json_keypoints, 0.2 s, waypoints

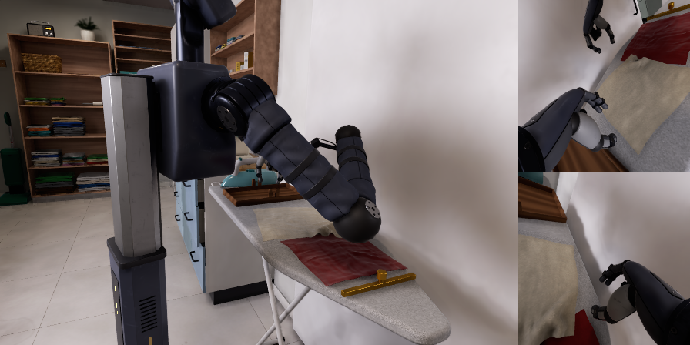R 511 -174 1004, 0 0 -100, 91 40 0, 49, tips 15 15 124, 24 79 125, 6 80 125, -10 40 66, -21 39 59. L 401 93 1007, 0 0 -100, -69 73 0, 51, tips 15 -13 125, 24 -80 126, 6 -80 125, -10 -40 66, -21 -39 60. Base. Camera -295 -763 1289, 59 78 -23, 80 -60 3
{"right": {"points": [510.8, -173.4, 1124.1, 479.3, -187.9, 1004.2, 542.5, -160.0, 1004.1], "thumb": [15.3, 15.4, 124.4], "index": [23.8, 78.6, 125.4], "middle": [6.2, 80.2, 125.4], "ring": [-9.7, 40.0, 65.6], "little": [-21.0, 39.3, 59.0]}, "left": {"points": [400.8, 92.4, 1127.1, 376.8, 119.0, 1007.1, 425.8, 67.0, 1007.1], "thumb": [15.4, -13.4, 124.5], "index": [23.8, -79.7, 125.7], "middle": [5.8, -80.0, 125.4], "ring": [-10.0, -40.1, 66.1], "little": [-21.0, -39.1, 59.5]}, "base": [0.0, 0.0, 0.000]}

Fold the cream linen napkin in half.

{"right": {"points": [513.2, -162.3, 1116.3, 483.0, -180.0, 996.3, 543.3, -144.4, 996.3], "thumb": [15.3, 13.6, 124.4], "index": [23.8, 79.5, 125.4], "middle": [6.2, 79.6, 125.4], "ring": [-10.0, 40.1, 66.5], "little": [-21.1, 39.2, 59.9]}, "left": {"points": [388.2, 79.6, 1117.8, 370.0, 110.9, 997.9, 406.3, 48.8, 997.7], "thumb": [14.4, -13.5, 124.5], "index": [23.8, -80.4, 125.7], "middle": [5.8, -79.5, 125.3], "ring": [-10.1, -40.1, 66.3], "little": [-21.0, -39.1, 59.6]}}
